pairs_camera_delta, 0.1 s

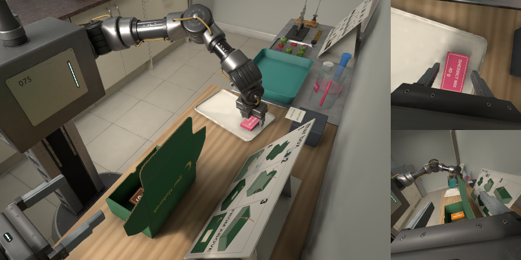R -215 125 457, 62 -50 61, 79 43 -45, 110. L 234 -45 1033, 23 46 85, 76 46 -46, 74. Base. Camera 724, 0 -71 -71

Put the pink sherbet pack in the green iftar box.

R: position x=+0 y=+0 z=+0 | L: position x=+0 y=+2 z=+3 rotation rx=-0.1 ry=+0.1 rz=-0.1 | base forward=+0 left=+0 turn_left=+0.0
